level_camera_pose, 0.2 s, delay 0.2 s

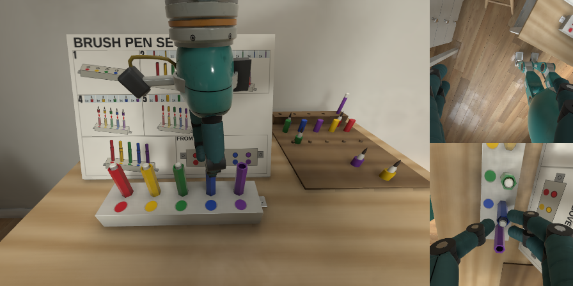R -7 159 173, 2 100 1, -18 -1 98, 15, tips 0 -17 145, 12 15 146, -12 16 146. L -410 -141 -46, 1 100 0, 91 -1 41, 126, tips 0 75 145, 12 -74 147, -12 -74 147. Base. Head -24 37. Camera 278, 0 60 80, 100 0 0
R498540293502600501482499598015t500500500i500500500m500500500 L397465239501600500591499541126t500500500i500500500m500500500 B500500500 E500500

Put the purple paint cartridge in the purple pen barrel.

R498539293502600501482499598020t500497500i500504500m500503500
